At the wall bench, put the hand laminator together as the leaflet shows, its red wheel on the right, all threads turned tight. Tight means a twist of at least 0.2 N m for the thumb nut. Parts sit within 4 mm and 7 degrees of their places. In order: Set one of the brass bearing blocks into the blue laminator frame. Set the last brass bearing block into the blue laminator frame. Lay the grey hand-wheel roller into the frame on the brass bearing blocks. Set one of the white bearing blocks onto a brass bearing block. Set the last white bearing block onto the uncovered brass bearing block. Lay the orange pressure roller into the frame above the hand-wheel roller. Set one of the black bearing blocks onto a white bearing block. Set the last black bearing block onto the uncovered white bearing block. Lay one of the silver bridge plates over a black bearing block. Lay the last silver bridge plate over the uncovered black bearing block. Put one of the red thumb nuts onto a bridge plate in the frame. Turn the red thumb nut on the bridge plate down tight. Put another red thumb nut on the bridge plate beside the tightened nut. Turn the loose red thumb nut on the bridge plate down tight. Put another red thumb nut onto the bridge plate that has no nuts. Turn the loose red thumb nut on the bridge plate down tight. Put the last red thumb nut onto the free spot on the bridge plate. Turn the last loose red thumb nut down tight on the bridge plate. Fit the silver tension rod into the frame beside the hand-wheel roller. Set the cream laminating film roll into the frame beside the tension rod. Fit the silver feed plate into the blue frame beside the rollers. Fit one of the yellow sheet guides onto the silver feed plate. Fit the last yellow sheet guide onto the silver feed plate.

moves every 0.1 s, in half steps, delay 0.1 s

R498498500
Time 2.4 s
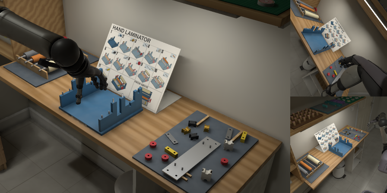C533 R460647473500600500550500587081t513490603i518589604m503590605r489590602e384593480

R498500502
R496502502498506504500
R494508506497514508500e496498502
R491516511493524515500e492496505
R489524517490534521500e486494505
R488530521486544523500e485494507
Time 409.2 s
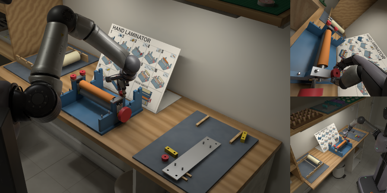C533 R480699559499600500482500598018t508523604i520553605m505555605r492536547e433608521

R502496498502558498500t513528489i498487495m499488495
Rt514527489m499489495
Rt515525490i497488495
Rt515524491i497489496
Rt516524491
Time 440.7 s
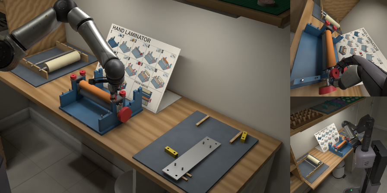C533 R472699549500600500488500599027t513519604i520557605m505559605r492536547e429618568

R498498500500354500500m501501500r500498506
R498498500500354500500i500502501r500499505
R498498500500354500500r500500504e501518516
R498498500500360502500
R498498500500396502500
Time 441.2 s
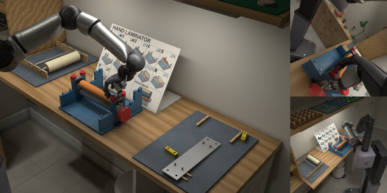C533 R472699549500600500411500545030t513518604i520560605m505560605r492534554e432624567

hold
hold
hold
hold
hold
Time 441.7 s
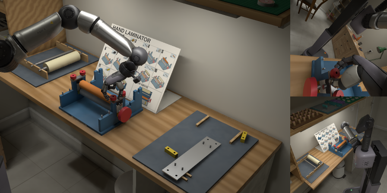C533 R472699549499600500400499501030t513518604i520560606m505560605r492534555e431625570

Rt500504500i500494500m500496500
Rt500505500m500495500
R498498500500504498500t500505500m500495500
R498498500500508498500t500506499i499495499m500497499
R498498500500516500500t502521493i498489496m499491496r500500498
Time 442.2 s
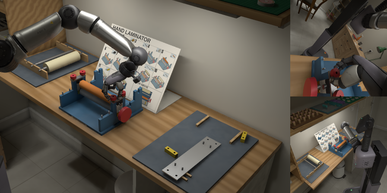C533 R472699549500600500400500502023t513521605i520556606m505556605r492534555e431625570

R498498500500526500500t504532486i497482493m499486493
R498498500500546500500t503529488i498484494m499488494r500500498
R496496500500570500500t503527489m500488495r500500498e508498479
R496496502500600500500t503525490i498485495m500489496r500500498
R496498502500626500500t503522492i498486496m500490497r500500498
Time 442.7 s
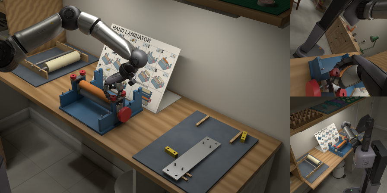C533 R472699549500600500404500528019t512524604i520555605m505555604r492534552e432625568

R496498502500642500500t503519494i498489497m500492498r500500498e497478484
R498498502500650500500t503516495i499491497m500494498r500500498
R498498502500654500500t503512497i499493498m500496499r500500498
R498498502500654500500t503509498i499495499m500497499r500500498
R498498500500654498500t503508498i499496499m500498499r500501498e460456527
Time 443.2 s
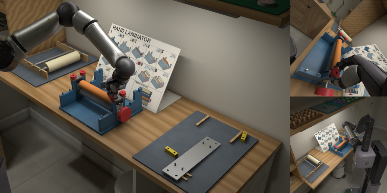C533 R471699549500600500467500595020t512522604i521554605m505555605r492534549e431621566

R498498500500654498500t503508498
R498498500500656498500
R498498500500656500500t502511497i498494498m500497499
R498496500500656500500t502515496i498493498m500495498r500501499
R496498500502654500500t503517495i498492497m500494498e415474567
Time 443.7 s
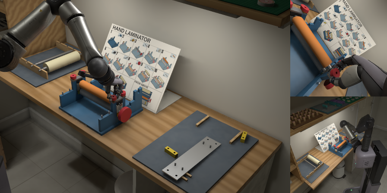C533 R472699549500600499565501576021t512522604i520554605m505555605r492535548e421613574

R496498500500654498500t503518495i499491498
R496498500500646498500t503519494i499491497m500494498
R496496500500608498500
R498496500500564498500t504517495
Rt504515495
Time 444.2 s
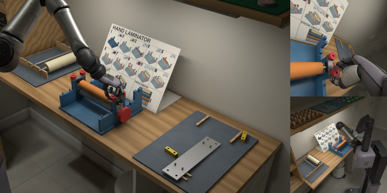C533 R471699549500600500600500493019t512524604i521555605m505556605r492536547e405608585

hold
hold
hold
R498496502500488500500t502511497i498493498m500495498
R498498502500470500500t501504499i499498499m500498499
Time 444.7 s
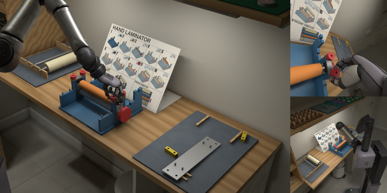C533 R472699549500600500599500486020t513523604i520555605m505555605r492536547e404608586

R498498502500434500500t500499500i500501500m500501500
R498498500500398500500t500498500i501502500m500502500
R498498502500372500500t500497500i501503500m500504500
R498498500500358500500t500497500i500503500
R498498498502354500500i500503500
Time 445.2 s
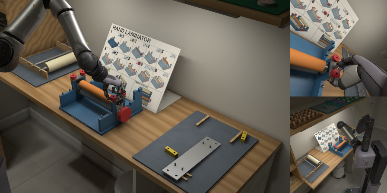C533 R472699549499600500595501531025t513520604i521557605m505558605r492536547e410610582

R496498496502352500500
R496500498502352500500
R496500498500354500500
R496500500500354502500e553540456
R496498500500354502500i500501500r500499502
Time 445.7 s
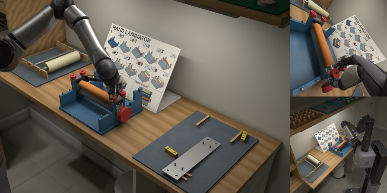C533 R472699549500600500517500598030t513518604i521560605m505560605r492536547e425616571

R496498500500354502500r500499504
R496498498500354500500i499500500m500501500r500499505
R498498500500354500500r500499505e520532494
R498498500500354500500r500499504
R498498500500352502500r500499503
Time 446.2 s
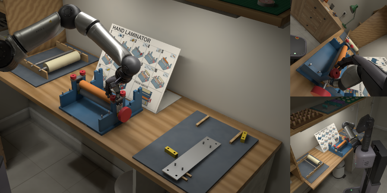C533 R472699549500600500427500569030t513518604i520560605m505560605r492535552e432623567

R498498500500360502500r500499502
R498498500500396502500e492504521
Rr500500501
hold
hold
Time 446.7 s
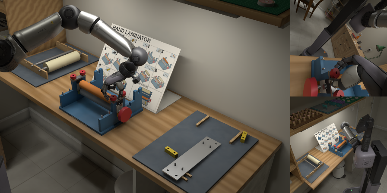C533 R471699549500600500400500502030t513518604i520560605m505561605r492534555e431625570

hold
hold
Rt500504500i500496500m500496500
Ri500495500
R498498500500504500500t500504500i500495500m500496500
R498498500500508500500t500504500m500496500
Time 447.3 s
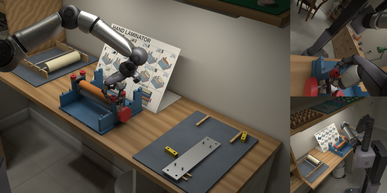C533 R472699549500600500400500501024t513521604i520557606m505557605r492534555e431625570

R498498500500516500500t499500500i500499500m500500501
R498498500500526498500t501513497i499493498m500495498r500500499
R498498500500546498500t503525491i498487495m499489495r500500497
R498498500500570498500t504529488i498484494m499487493
R496498500500600500500t503525490i498486495m499489495
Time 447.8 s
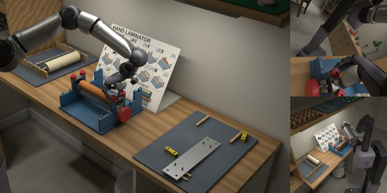C533 R472699549500600500402500517019t512523604i520555605m505555604r492534554e431625569

R496498500500626500500t503520494i498488497m500491497r500500498e504488478
R496498500500642500500t502519494r500500498
R498498502500650500500t503519494i498489497r500500498
R498498502500654500500t503519494m500492497r500500498e478464504
R498498502502654500500t503517494i499491497m500493497r500500498
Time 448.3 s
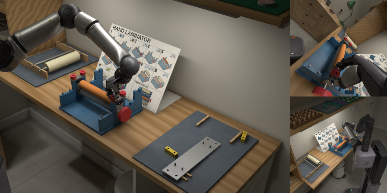C533 R471699549500600499449501586019t512523604i520554605m505554605r492534551e431623567

R498498500502654498500t503515495m500494498r500500498
R498498500502654498500t502514496i499493498m500495498r500501498
R498498500500656500500t503514496
R498498500500656500500e432462557
R498498500500654500500t503515496i499492498r500501499
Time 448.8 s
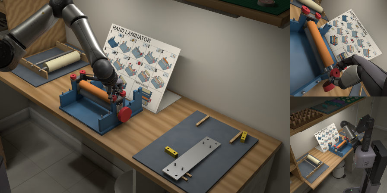C533 R472699549500600500548500588020t512522604i520554605m505554605r492535548e424615572

R498498500500654500500
R496498500500654500500t502517495m500494498
R496498500500648498500r500501499
R496496500500608498500t503516495
R496496500500564496500
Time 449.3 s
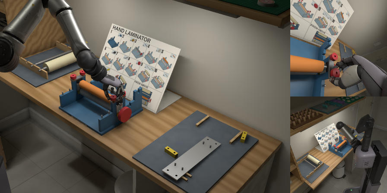C533 R472699549499600500600501505019t512523604i521554605m505555605r492536547e408610585

R498496500500526498500t503514496m500494498
hold
Rt502509498i498494498m500496499
Rt502508498
R498498502500498500500t502506499i499495499m500497499
R498498500500488500500t501503500i500498500m500499500
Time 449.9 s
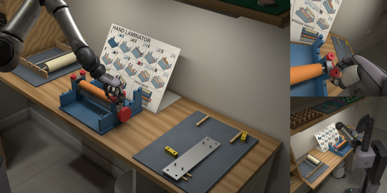C533 R472699549500600500599500486020t512522604i520555606m505555605r492536546e404608587

R498498500500472500500t500500499i501501500m500501500
R498498500500436500500t500499500i500502500m500502500
R498500502500400500500t500497500i500503500m500503500
R498500500500372500500t500497500i500503500m500504500
R498498500500358500500t500497500i500503500
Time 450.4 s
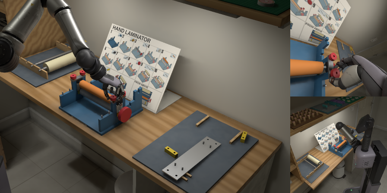C533 R472699549500600500599500513025t513520604i521557606m505557606r492536546e408610585

R498498498500354500500
R496498498500352500500t500499500i500502500r500499504e577528432
R496498498502352500500t500501500
R496498500502352502500t500501500r500499504
R496500500502352502500r500499503
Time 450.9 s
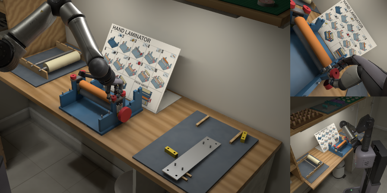C533 R472699549500600499546501589030t513518604i521561606m505559605r492535549e423614573

R496500500500354502500m501501500r500499503
R496500500500354500500i499499499r500499503e534538473
R496498498500354500500r500499503
R498498500500354500500
R498498500500354500500
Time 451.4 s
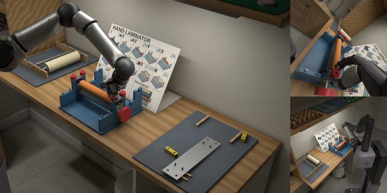C533 R471699549500600500450500587029t513519604i520560605m506561605r492534554e431622567

R498498500500354500500r500500501e501516516
R498498500500360502500
R498496500500396502500
hold
R498498500500474500500
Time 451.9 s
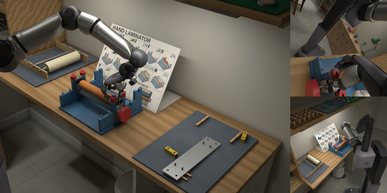C533 R471699549500600500401500511029t513519604i520560605m506561605r492534555e431625570

hold
hold
R498498500
Rt500504500i500497500m500496500
R498498500500502500500m500495500
R498498500500504500500t500504500i500496500m500495500
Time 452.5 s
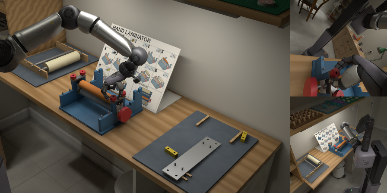C533 R472699549500600500400500500028t513519604i520560605m506560605r492534555e431625571

R498498500500506500500t500499500i500496500m500496500
R498498500500508500500t500507499i500498500m500497499
R498498500500516500500t502522492i499491497m499490495r500500498
R498500500500526500500t504535484i498485495m499484492
R498500500500546500500t505534483i498484494m499484492r500500497
